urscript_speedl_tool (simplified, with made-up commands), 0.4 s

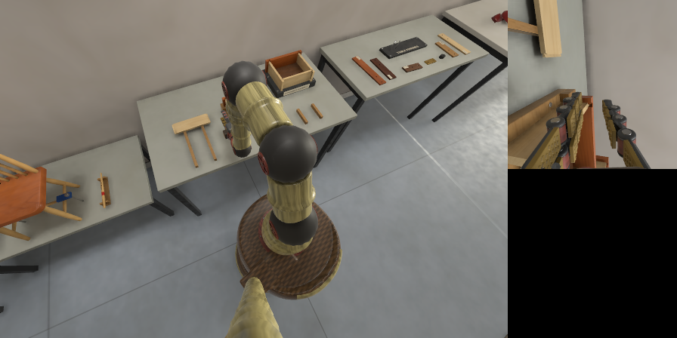R -157 831 717, -38 25 89, -10 -97 23, 29. Base. Camera 993, 0 90 43, 100 0 0

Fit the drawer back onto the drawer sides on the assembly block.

speedl(in_tool([0.199, -0.045, 0.104, 0.08, 0.01, -0.01]), a=5)
rq_move(200)
set_base([0.000, 0.000, 0.000])
